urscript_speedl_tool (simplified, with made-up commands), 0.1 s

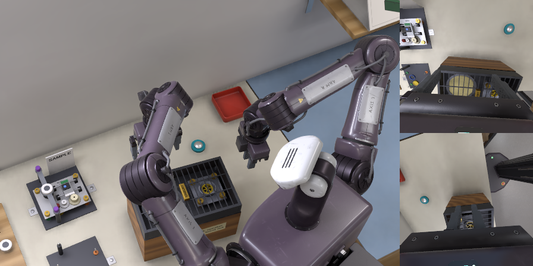R 238 1541 1000, 0 100 0, 31 0 -95, 22. L -22 1542 1022, 0 100 0, 94 0 34, 110. Base. Camera 1802, 5 82 58, 100 -7 0

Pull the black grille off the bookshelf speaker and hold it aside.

right: speedl(in_tool([0.000, 0.000, 0.000, 0.00, 0.00, 0.00]), a=5)
right: rq_move(205)
left: speedl(in_tool([-0.080, 0.034, 0.004, 0.00, 0.00, 0.00]), a=5)
left: rq_move(93)
set_base([0.000, 0.000, 0.00])
